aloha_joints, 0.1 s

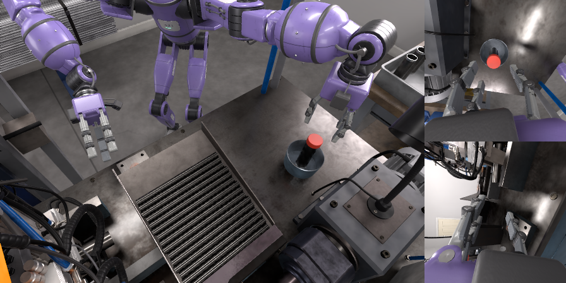R joints 150 64 -131 108 -14 -30 -138, 776 -15 128, 80 51 -30, -22 -22 -95, 56. L joints 141 50 94 34 79 106 104, 639 583 222, 0 0 -100, -34 -94 0, 70. Torso joints 302. Camera 1138 335 775, -57 -6 -82, -15 99 3
[2.453, 0.872, 1.643, 0.592, 1.381, 1.857, 1.821, 0.55, 2.625, 1.110, -2.291, 1.891, -0.245, -0.522, -2.401, 0.44, 0.302]

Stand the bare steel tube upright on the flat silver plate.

[2.452, 0.875, 1.643, 0.587, 1.382, 1.857, 1.823, 0.55, 2.615, 1.097, -2.285, 1.881, -0.242, -0.538, -2.399, 0.44, 0.302]
